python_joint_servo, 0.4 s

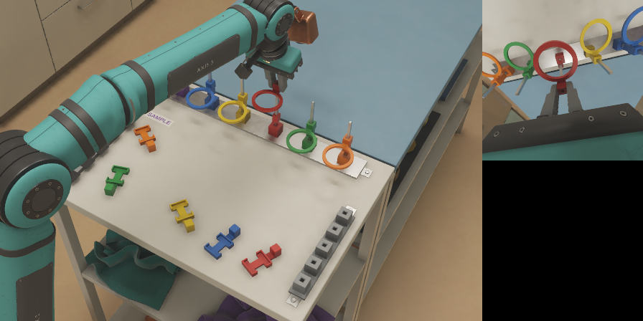R joints -9 10 84 3 72 -12, 802 132 161, 24 9 -97, -36 93 0, 16. Camera 101 -671 1089, 40 54 -74, 80 -60 -1
arm.servo_j([-0.161, 0.168, 1.464, 0.054, 1.256, -0.217])
arm.gripper.move(0.016)

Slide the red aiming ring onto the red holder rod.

arm.servo_j([-0.160, 0.168, 1.553, 0.056, 1.166, -0.223])
arm.gripper.move(0.010)
